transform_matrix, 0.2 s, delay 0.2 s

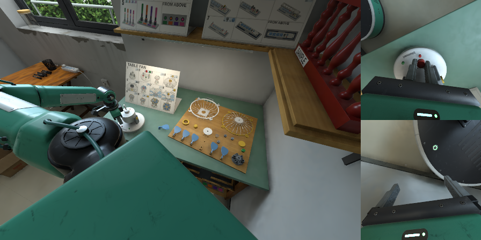R -82 -305 435, 0 1 -100, 64 77 1, 110. L 201 706 852, 0 0 -100, 15 99 0, 19. Base. Head 46 49. Camera 104 58 1469, 46 47 -75, 72 -70 0
right matrix: -0.772 0.636 0.002 -0.082 0.636 0.772 0.012 -0.305 0.006 0.010 -1.000 0.435; gripper: 0.110
left matrix: -0.989 0.150 0.003 0.201 0.150 0.989 0.003 0.706 -0.002 0.004 -1.000 0.852; gripper: 0.019
base: 0.000 0.000 0.000
head: 0.800 0.848

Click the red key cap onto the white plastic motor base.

left matrix: -0.989 0.150 0.002 0.196 0.150 0.989 0.003 0.703 -0.001 0.004 -1.000 0.830; gripper: 0.000
head: 0.799 0.849
